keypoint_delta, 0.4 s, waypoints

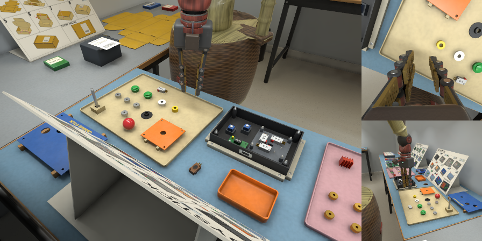R 24 366 565, -2 100 0, -100 -2 10, 28. Camera 457, -1 66 75, 100 1 0

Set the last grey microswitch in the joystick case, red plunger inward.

R440504560479501541498500475
